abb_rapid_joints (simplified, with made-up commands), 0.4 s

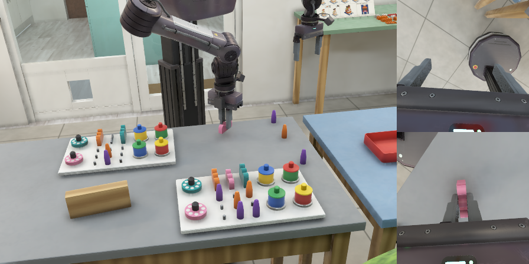R joints 73 34 -113 107 -63 -22 51, 350 -116 44, 0 0 -100, 94 33 0, 13. L joints -6 105 -22 135 -60 -8 130, 282 350 172, 0 0 -100, 0 -100 0, 110. Torso joints 813. Base. Camera 1337 -871 686, -74 48 -47, 57 82 -5
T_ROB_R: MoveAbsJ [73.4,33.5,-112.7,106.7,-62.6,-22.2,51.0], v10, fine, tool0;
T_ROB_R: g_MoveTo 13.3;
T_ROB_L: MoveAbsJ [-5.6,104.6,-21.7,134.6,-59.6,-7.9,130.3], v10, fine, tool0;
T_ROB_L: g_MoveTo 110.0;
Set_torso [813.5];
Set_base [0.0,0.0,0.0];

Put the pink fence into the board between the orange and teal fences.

T_ROB_R: MoveAbsJ [81.1,49.4,-114.9,123.8,-65.9,-22.2,43.0], v300, fine, tool0;
T_ROB_R: g_MoveTo 0.3;
T_ROB_L: MoveAbsJ [-5.7,104.6,-21.7,134.6,-59.5,-8.0,130.3], v10, fine, tool0;
Set_base [0.0,-0.2,0.0];
